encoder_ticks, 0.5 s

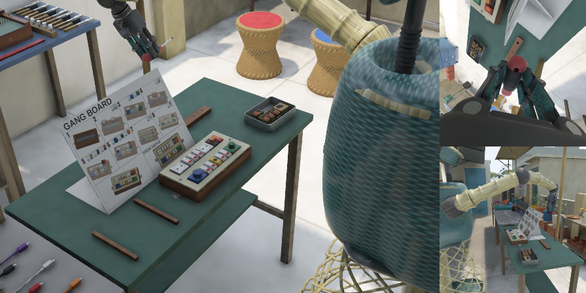R joints 117 13 44 56 -53 -102 107, 899 -200 1100, -33 -30 -90, 92 10 -37, 31. Torso joints 641. Base. Camera -110 1146 1905, 39 -71 -59, -88 -47 -2
3375,2200,2547,2688,1445,889,3270,31,641,0,0,2048

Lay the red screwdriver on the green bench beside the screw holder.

3273,2161,2510,2594,1526,937,3526,21,641,0,0,2048
